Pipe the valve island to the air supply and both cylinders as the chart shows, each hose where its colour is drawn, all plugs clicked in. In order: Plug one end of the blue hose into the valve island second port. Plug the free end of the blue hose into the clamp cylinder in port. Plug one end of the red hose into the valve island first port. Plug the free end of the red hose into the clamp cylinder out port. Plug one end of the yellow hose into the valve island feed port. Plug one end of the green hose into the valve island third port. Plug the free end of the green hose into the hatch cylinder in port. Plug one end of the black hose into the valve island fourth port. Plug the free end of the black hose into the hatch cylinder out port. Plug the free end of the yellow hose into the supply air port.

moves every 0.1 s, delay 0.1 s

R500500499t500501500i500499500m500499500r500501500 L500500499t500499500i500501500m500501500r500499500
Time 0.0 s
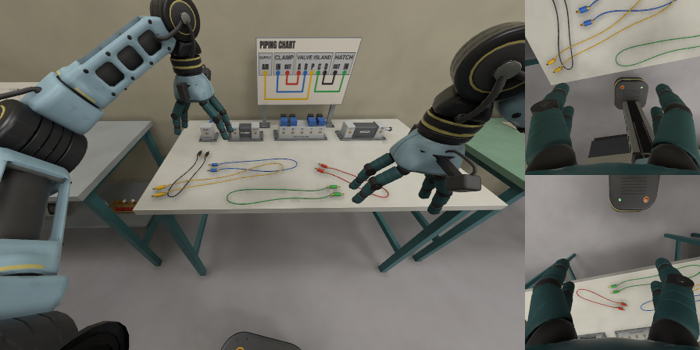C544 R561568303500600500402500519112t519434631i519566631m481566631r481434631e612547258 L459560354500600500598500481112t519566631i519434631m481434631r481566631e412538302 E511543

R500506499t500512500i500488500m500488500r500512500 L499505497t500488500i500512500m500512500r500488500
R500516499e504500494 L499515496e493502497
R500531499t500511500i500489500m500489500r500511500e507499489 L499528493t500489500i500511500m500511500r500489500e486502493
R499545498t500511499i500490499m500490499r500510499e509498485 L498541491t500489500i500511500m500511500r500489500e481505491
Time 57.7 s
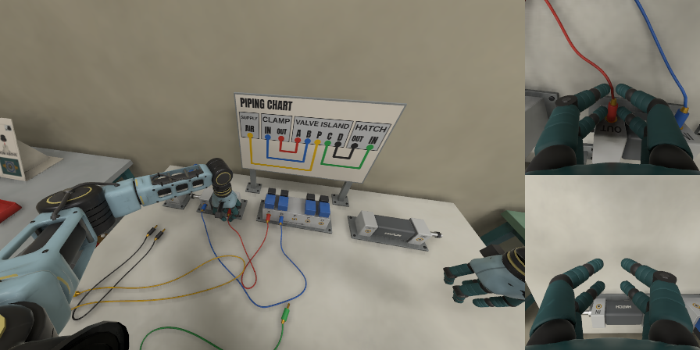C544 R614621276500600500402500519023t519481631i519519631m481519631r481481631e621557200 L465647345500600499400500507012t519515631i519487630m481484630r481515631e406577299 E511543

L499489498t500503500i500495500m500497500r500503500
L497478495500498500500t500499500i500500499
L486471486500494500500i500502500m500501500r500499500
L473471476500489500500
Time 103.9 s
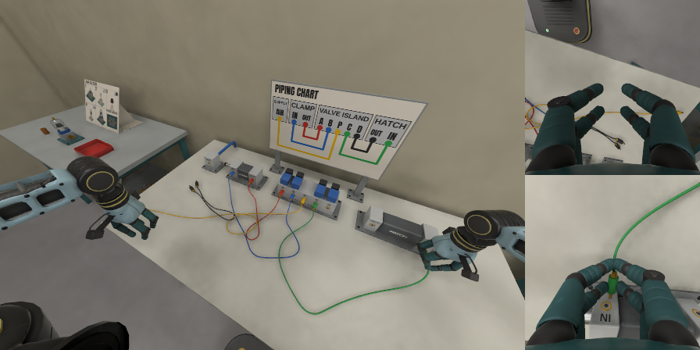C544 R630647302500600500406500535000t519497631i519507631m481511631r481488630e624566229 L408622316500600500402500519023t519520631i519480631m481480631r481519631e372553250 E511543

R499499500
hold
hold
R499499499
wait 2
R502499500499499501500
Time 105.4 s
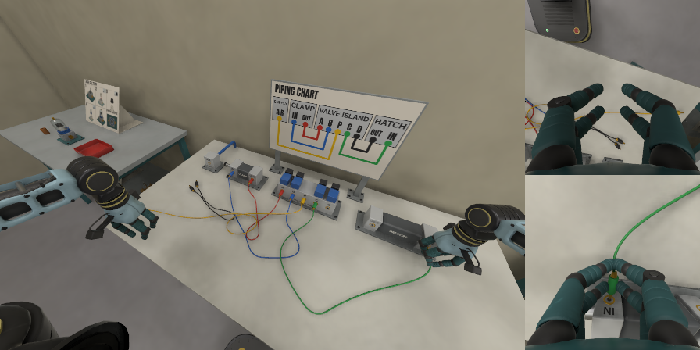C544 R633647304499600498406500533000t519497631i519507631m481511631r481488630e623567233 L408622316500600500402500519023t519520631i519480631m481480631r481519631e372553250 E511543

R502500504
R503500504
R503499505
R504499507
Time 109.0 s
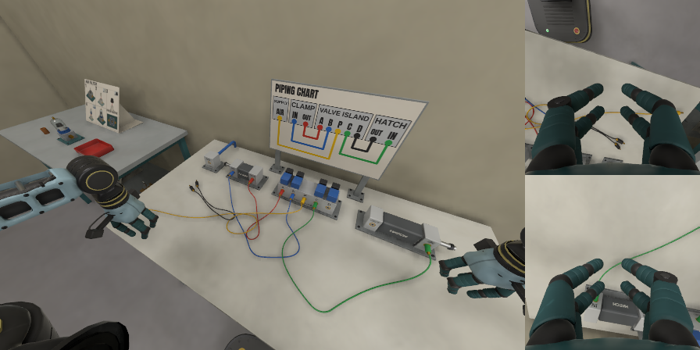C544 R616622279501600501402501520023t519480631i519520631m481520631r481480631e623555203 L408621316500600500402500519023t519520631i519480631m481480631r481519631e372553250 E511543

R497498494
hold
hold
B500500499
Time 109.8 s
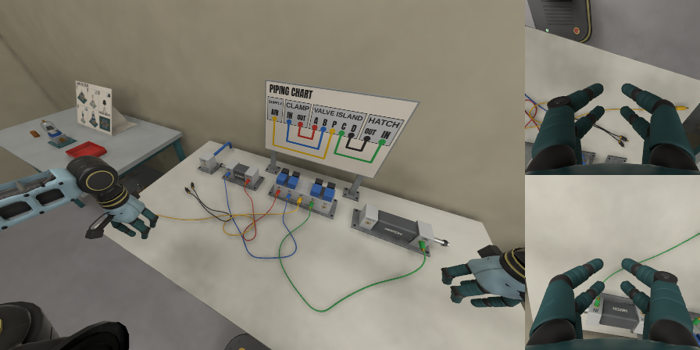C544 R613621276500600500402500519023t519480631i519520631m481520631r481480631e622555202 L408621317500600500402500519023t519520631i519480631m481480631r481519631e372553249 E511543

B518499445
B520498436
B522498429
B523498425
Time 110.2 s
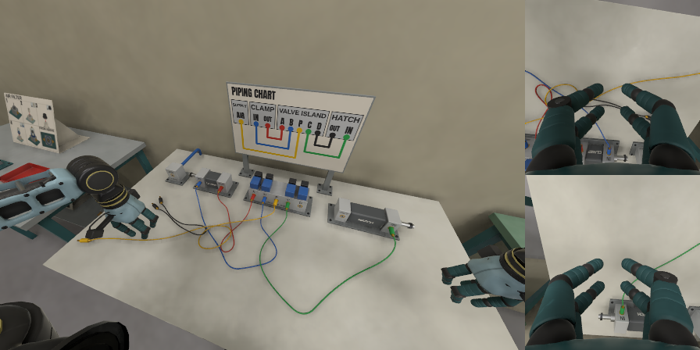C544 R613621275500600500402500519023t519480631i519520631m481520631r481480631e622554203 L408621316500600500402500519023t519520631i519480631m481480631r481519631e371553245 E511543

B523498425
B522497427
B521498431
B519498438
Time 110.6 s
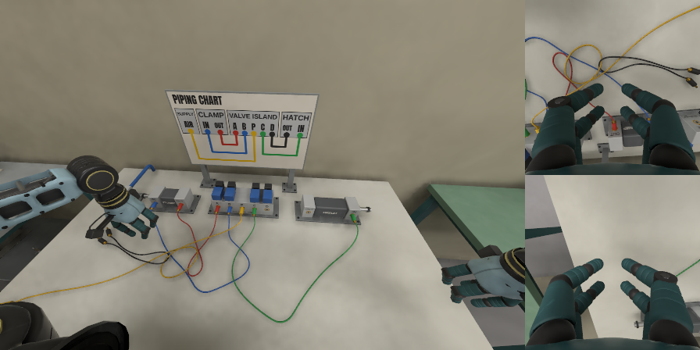C544 R613621275500600500402500519023t519480631i519520631m481520631r481480631e622554202 L408621316500600500402500519023t519520631i519480631m481480631r481519631e371553245 E511543

B516499448
B513499459
B509500472
B505500485
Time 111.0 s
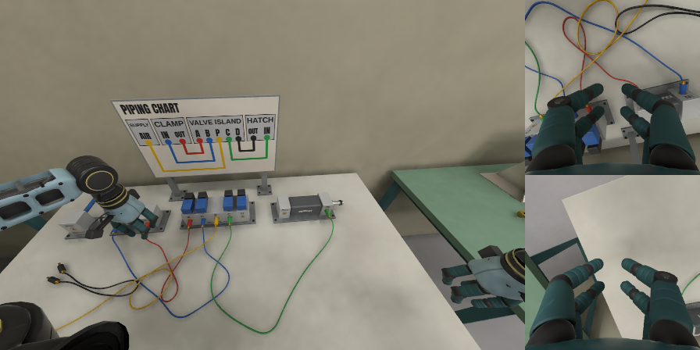C544 R613621275500600500402500519023t519480631i519520631m481520631r481480631e622554201 L408621316500600500402500519023t519520631i519480631m481480631r481519631e371553247 E511543

hold
hold
hold
hold
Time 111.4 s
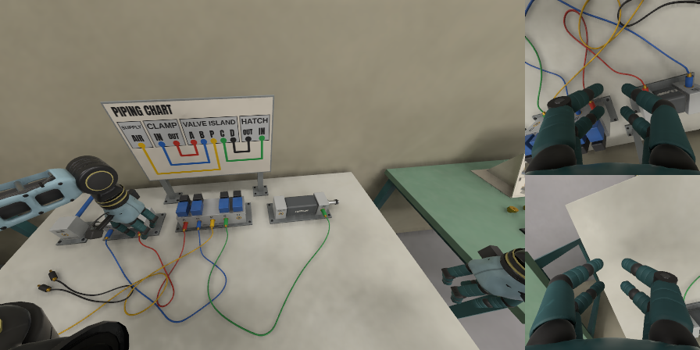C544 R613621275500600500402500519023t519480631i519520631m481520631r481480631e622554200 L408621316500600500402500519023t519520631i519480631m481480631r481519631e372553250 E511543

hold
E503502
E517513
E538527
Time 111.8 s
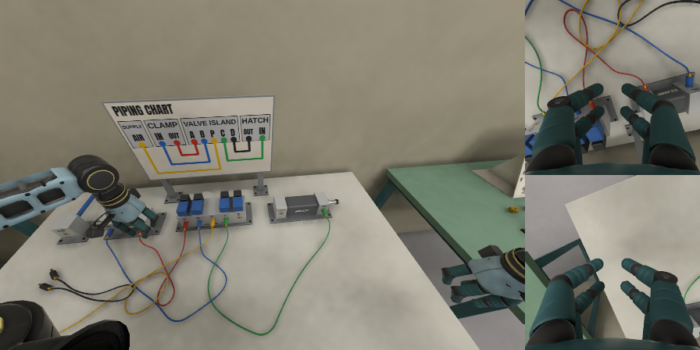C544 R614621275500600500402500520023t519480631i519520631m481520631r481480631e622554199 L408621317500600500402500520023t519520631i519480631m481480631r481519631e372553251 E511543

E550536
E542530
hold
hold
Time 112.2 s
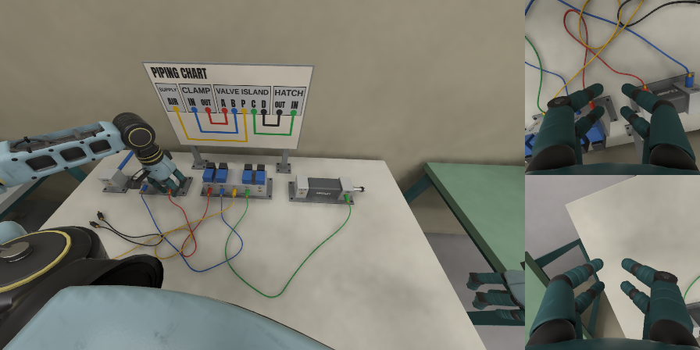C552 R620618255500600500407500537023t519480631i519520631m481520631r481480631e615551179 L426618332500600500407500537023t519520631i519480631m481480631r481519631e378550274 E522551

hold
hold
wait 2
L489503498500496500500
L477506496500491500500
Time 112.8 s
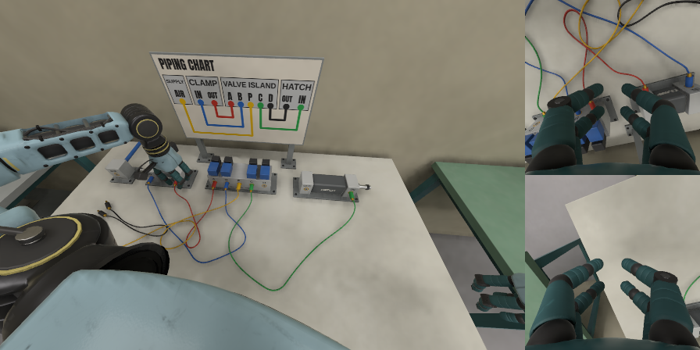C553 R621618252500600500408500539023t519480631i519520631m481520631r481480631e614551177 L428618334500600500408500538023t519520631i519480631m481480631r481519631e379550277 E523552

L461511494500484500500
L448515493500479500500
L439518492500475500500
L434519492501473500500
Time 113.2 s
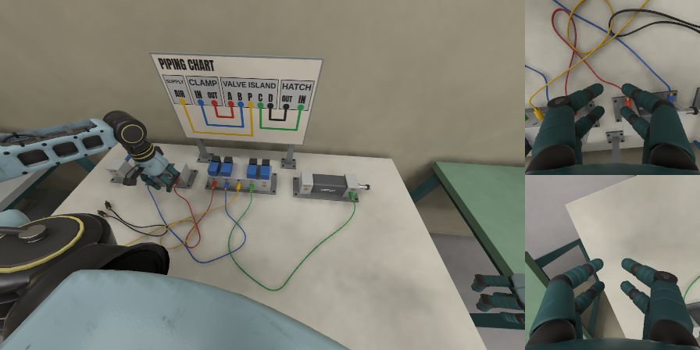C553 R621618252500600500408500539023t519480631i519520631m481520631r481480631e614551177 L414622333500600499402500520023t519520631i519480631m481480631r481519631e378547270 E523552

L432520492501472500500e498494477
L431520492500472501500
L431520493500471501500
L431520493500471501500
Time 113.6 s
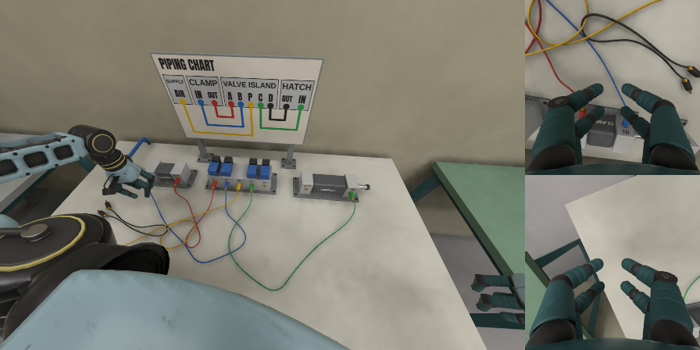C553 R621618252500600500408500539023t519480631i519520631m481520631r481480631e614551177 L391629330501600500401501487023t519520631i519480631m481480631r481519631e377544262 E523552

L431521493500471501500
L431521494501472501500
L435520495501473501500
L440519496501475501500
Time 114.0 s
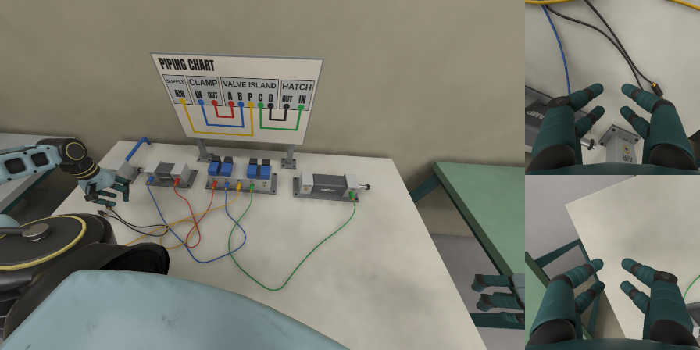C553 R621618252500600500408500539023t519480631i519520631m481520631r481480631e614551177 L368637328501600500411501454023t519520631i519480631m481480631r481519631e377545262 E523552

L450516496500479501500
L461513497500484501500
L476508498500490501500
L488504499
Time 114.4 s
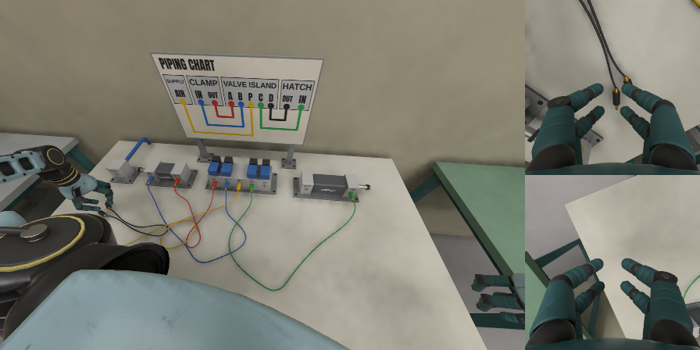C553 R621618252500600500408500539023t519480631i519520631m481520631r481480631e614551177 L351642327501600500424501434023t519520631i519480631m481480631r481519631e377548266 E523552

L496501500
hold
hold
hold
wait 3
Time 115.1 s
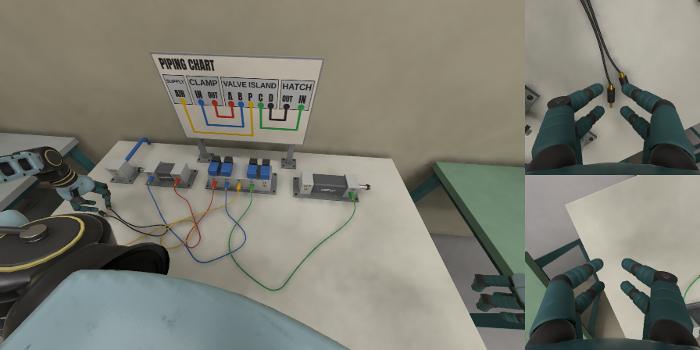C553 R621618252500600500408500539023t519480631i519520631m481520631r481480631e614551177 L349643327500600500426500433023t519520631i519480631m481480631r481519631e377549268 E523552

L501500500
hold
hold
L500499499
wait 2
L501503499500498500500
L502507499500496500500
L504513500500493500500
